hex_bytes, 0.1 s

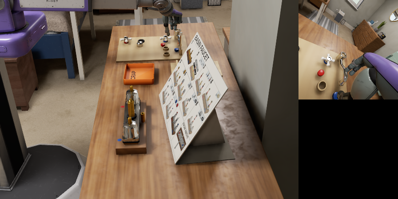R 76 709 1756, 7 100 5, 44 -8 89, 49, tips 15 16 122, 24 79 123, 6 79 123, -8 31 79, -18 32 71. Camera 824, -2 53 85, 100 4 0

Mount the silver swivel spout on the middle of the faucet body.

81993B81A82981071A79B800800800800800800800800800800800800800800800
